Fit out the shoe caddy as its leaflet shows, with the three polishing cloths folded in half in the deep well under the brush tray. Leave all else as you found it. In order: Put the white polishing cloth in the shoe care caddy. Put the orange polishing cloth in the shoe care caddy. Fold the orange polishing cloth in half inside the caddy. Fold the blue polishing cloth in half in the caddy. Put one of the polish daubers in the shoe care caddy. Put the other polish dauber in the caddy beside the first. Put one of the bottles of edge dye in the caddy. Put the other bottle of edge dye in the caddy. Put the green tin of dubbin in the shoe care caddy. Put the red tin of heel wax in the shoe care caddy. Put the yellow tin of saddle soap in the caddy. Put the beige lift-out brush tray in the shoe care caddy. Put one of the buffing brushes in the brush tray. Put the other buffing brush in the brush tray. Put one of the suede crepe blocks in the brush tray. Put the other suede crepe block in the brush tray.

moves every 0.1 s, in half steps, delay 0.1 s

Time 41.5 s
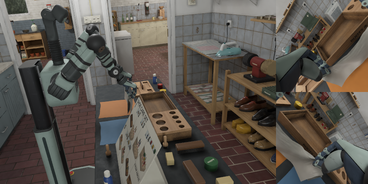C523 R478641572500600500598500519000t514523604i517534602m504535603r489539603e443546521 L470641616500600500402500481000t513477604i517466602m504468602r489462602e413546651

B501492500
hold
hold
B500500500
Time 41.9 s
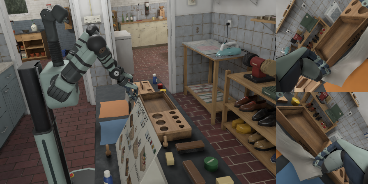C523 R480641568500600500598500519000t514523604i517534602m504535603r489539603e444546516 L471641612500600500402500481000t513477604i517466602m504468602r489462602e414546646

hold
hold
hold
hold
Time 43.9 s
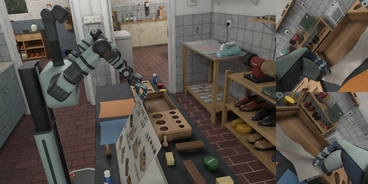C523 R495645574500600500599500517000t514523604i517534602m504535603r489539603e450553521 L487645619500600499402500483000t513477604i517466602m504468602r489462602e420553648

R527516505 L525516503
R527516505 L525518503
R525518503 L528516504
R527518502 L527516502
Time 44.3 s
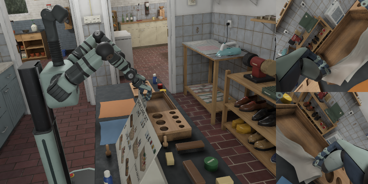C523 R501648576500600500599500517000t514523604i517534602m504535603r489539603e452557523 L493649620500600499402500483000t513477604i517466602m504468602r489462602e424557647

R525518501 L524518502
R523520503 L523520503
R520522503 L521522502
R520524501 L520524503
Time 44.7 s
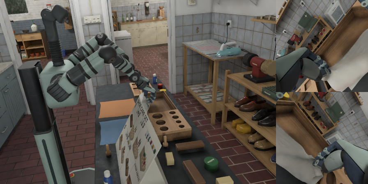C523 R507653577500600500598500517000t514523604i517534602m504535603r489539603e455562525 L500653621500600499402500483000t513477604i517466602m504468602r489462602e428561645

R518526502 L518526502
R518526502 L517526500
R518526502 L518526502
R517526500 L518526502
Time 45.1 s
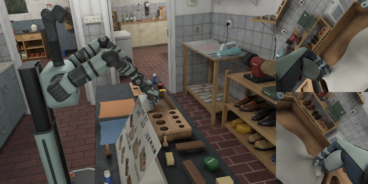C523 R512659578500600500598500517000t514523604i517534602m504535603r489539603e457567527 L504659622500600499402500483000t513477604i517466602m504468602r489462602e432566644

R518526502 L518526502
R518524502 L518524502
R518524502 L518524502
R521522502 L520522503
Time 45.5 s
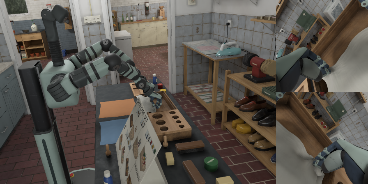C523 R516664578500600500598500517000t514523604i517534602m504535603r489539603e459573530 L508664622500600499402500483000t513477604i517466602m504468602r489462602e435572642

R518520502 L518518502
R516516502 L514516500
R510510502 L511510500
R506504500 L506504500
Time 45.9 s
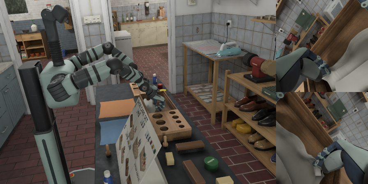C523 R521669579500600500598500517000t514523604i517534602m504535603r489539603e460579532 L513670623500600499402500483000t513477604i517466602m504468602r489462602e438577640

L501500499
hold
R497500497
L497498500
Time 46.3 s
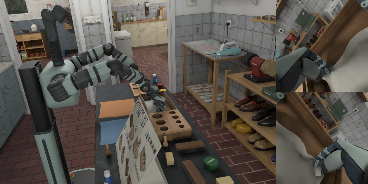C523 R522670579500600500598500517000t514523604i517534602m504535603r489539603e460580532 L514670623500600499402500483000t513477604i517466602m504468602r489462602e438578639

hold
hold
R500498500 L500500500
R503500500 L503500500
R506502500 L506502500
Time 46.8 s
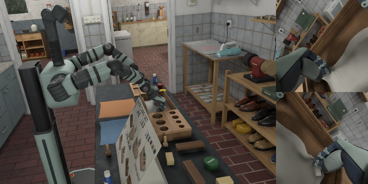C523 R522670579500600500598500517000t514523604i517534602m504535603r489539603e460580532 L514670624500600499402500483000t513477604i517466602m504468602r489462602e438578639

R508504500 L508504500
R513504502 L513506502
R516506502 L516506502
R516506502 L517506503
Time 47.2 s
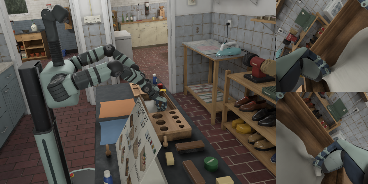C523 R525671580500600500598500517000t514523604i517534602m504535603r489539603e460583534 L517672624500600499402500483000t513477604i517466602m504468602r489462602e439580638

R516506502 L517504503
R517504503 L517502503
R517502500 L516504502
R514502500 L514502500
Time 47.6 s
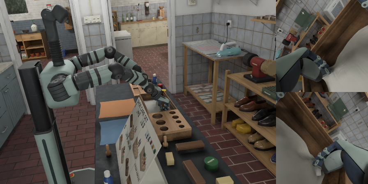C523 R529673581500600500598500518000t514523604i517534602m504535603r489539603e460587536 L521673625500600499401500483000t513477604i517466602m504468602r489462602e441583636

R511502500 L511500500
R508500500 L507498502
R504498499 L504498502
hold
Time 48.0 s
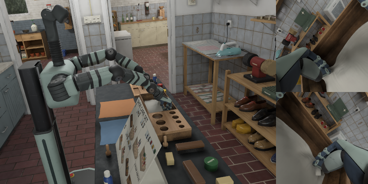C523 R532673581500600500598500518000t514523604i517534602m504535603r489539603e460590537 L524674625500600499401500483000t513477604i517466602m504468602r489462602e442586634

R499498499 L499498499
hold
hold
L497502500
L497504500500500497500
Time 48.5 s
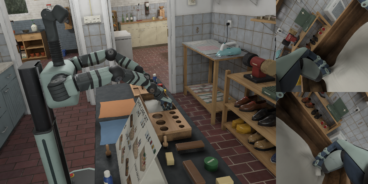C523 R533674581500600500598500518000t514523604i517534602m504535603r489539603e460591538 L525674626500600500401500483000t513477604i517466602m504468602r489462602e442586634

L496506498502500496500
L496506498
L497506497500500497500
L497506497500500497500
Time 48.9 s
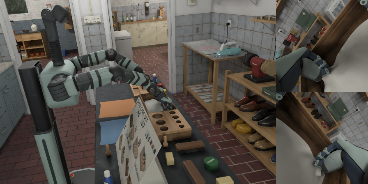C523 R533674581500600500598500518000t514523604i517534602m504535603r489539603e460591538 L525675626502600500402502483000t513477603i517466602m504468602r489462602e442587634

L497506500
L497506500
hold
hold
Rt502529488i498489493m501496497r500501500 Lt503473489i498511493m500501498r500498500
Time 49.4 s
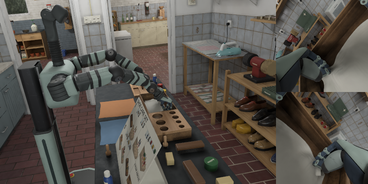C523 R532673581500600500598500518000t514523604i517534602m504535603r489539603e460591538 L525675626503600500402503483000t513477603i517466602m504468602r489462602e442587635

Rt501518495i500502500m500506501r500507500 Lt502483496i500498500m499491502r500493501
Rt499504500i501518504m499515502r499514500 Lt500496500i501485503m499479504r500486501
Rt499498501i500518503m500519502r499515501 Lt500502501i501482503m499479503r500486500
Rt498494501i500517501m501517501r501510500 Lt500506502i500483501m500483501
R500498500500500500500t499494501i500511500m500515501r501507500 Lt500509502i500487500m500485500r500492500
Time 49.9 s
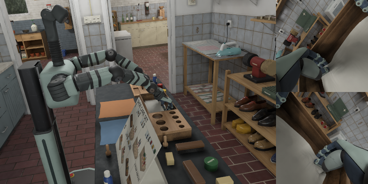C523 R532674581500600500598500518006t513527604i518547605m503545604r489550603e460591538 L524676626503600500402503483003t513471603i518454605m503455604r489451603e442587635

Rt500498500i500505499m501514500r501504499 Lt500510502i500494500m500485501
Ri500502500m501513500 Lt500510502i500498500m500485501
R507500499m501512501 Lt500511502m500486502
Lt500511502m500487502
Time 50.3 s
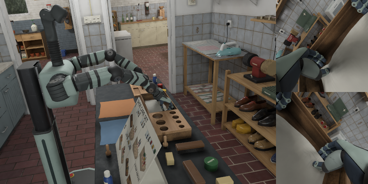C523 R531673581501600500598499517021t513522604i518557605m504555604r490557602e460591538 L523676625503600500402503483017t512474603i518443605m504447604r489443603e442588635

Rm500510502 L506502500t501511502
Ri500499500 Lm500489501
L504502502t501510501
R506500500 Lt501510501
L504502502m499490501
